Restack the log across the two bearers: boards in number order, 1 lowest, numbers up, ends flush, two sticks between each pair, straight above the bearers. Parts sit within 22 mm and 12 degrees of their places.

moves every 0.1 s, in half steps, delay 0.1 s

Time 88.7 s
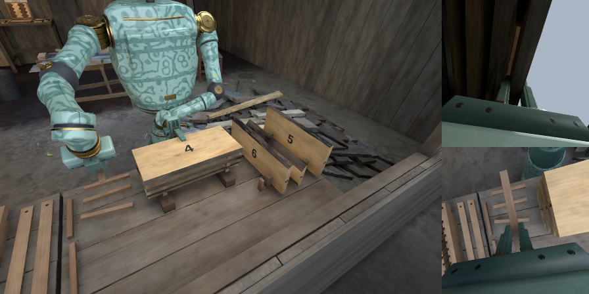C538 R415612366480591536587500549015e383558406 L469627422552499415498400500020e497607508

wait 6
L500496502496500497510
R505498505 L500502502500500502505
R513498510 L499504504501500504500
R535500522 L497506508502504502500
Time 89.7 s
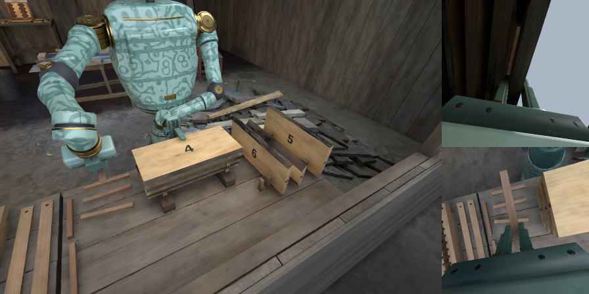C538 R415611367480591536587500549015e383558406 L469627422552499415499400500024e497607508

R558504533 L492506515500510500500
R580508547 L483506534500522500500
R594514557 L474506551500532500500
R600522562 L470506560500538500500
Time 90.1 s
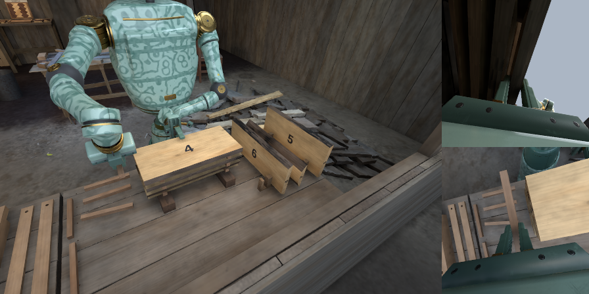C538 R428613374480591536587500549015e387559406 L466627426543500410500400500025e501607509

R594528559 L474498553500536500500e561480512
R576532546 L482486538502526500500
R556530533 L495468521500516500500
R531524519 L521438511
